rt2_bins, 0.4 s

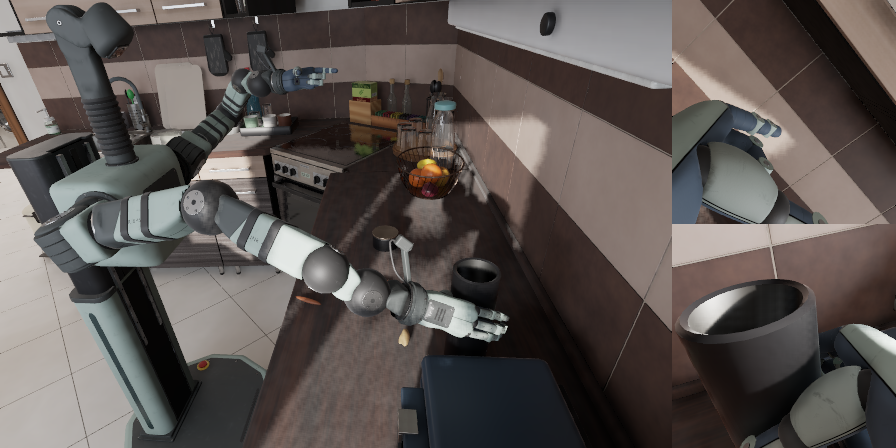R 787 -251 986, 52 67 -53, 79 -61 1, 81, tips 13 -10 103, 18 89 104, 3 90 105, -11 90 102. L 477 238 1301, 56 -81 17, -83 -55 9, 61, tips 13 11 103, 13 -89 104, 5 -37 63, -9 -34 56. Camera 642 -738 1431, -13 86 -50, 99 11 -7

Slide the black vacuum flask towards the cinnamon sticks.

0 129 129 127 128 128 128 0 128 128 128 128 127 128 128 127 128 128 127 128 128 127 126 131 126 127 63 128 128 128 128 128 128 128 128 128 128 128 128
